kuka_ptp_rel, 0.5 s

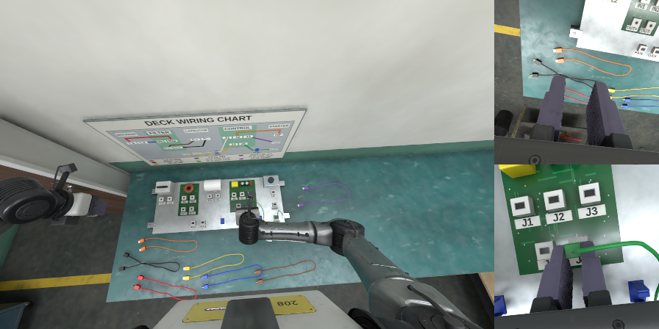R joints 20 20 -84 109 -10 -87 85, 304 -8 77, 54 1 -84, 1 -100 0, 13. L joints 57 97 -75 132 81 -74 36, 300 450 337, 0 0 -100, 0 -100 0, 24. Torso joints 608. Base. Head -4 69. Camera 216 -4 852, 36 -2 -93, -6 -100 0

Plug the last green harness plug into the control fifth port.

R: PTP_REL {A1 -0.76, A2 -0.32, A3 -0.12, A4 -3.11, A5 -0.87, A6 2.79, A7 0.67}
R: GRIP(0.0)
